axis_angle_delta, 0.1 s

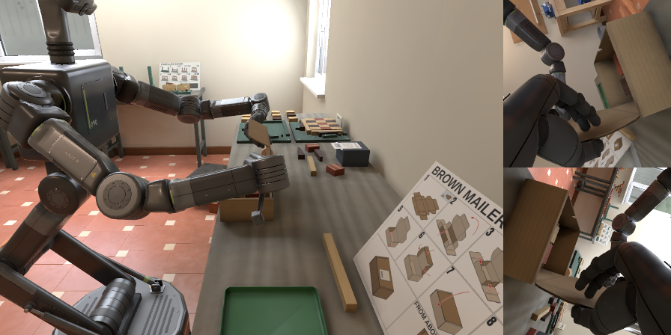R 587 -143 939, 49 75 -45, -84 54 0, 16, tips 15 27 124, 24 59 125, 6 56 125, -10 41 66, -21 39 60. L 582 157 940, 51 -73 -45, 82 57 0, 14, tips 15 -25 124, 24 -54 125, 7 -55 125, -10 -41 66, -21 -40 59. Base. Camera 556 -932 1304, -2 92 -39, 100 1 -2

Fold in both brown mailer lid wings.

right position: -0.1 0.1 0.0; rotation: -0.02 0.10 -1.00 1.5; gripper: 1.1; thumb: 0.0 0.0 0.0; index: 0.0 -0.5 0.0; middle: 0.0 -0.5 0.0; little: 0.0 0.0 0.0
left position: -0.1 0.0 0.0; rotation: -0.02 0.03 1.00 1.5; gripper: 1.1; thumb: 0.0 -0.2 0.0; index: 0.0 0.2 0.0; middle: 0.0 0.3 0.0; ring: 0.0 0.0 -0.1; little: -0.1 0.0 0.0
base: 0.0 0.0 0.0
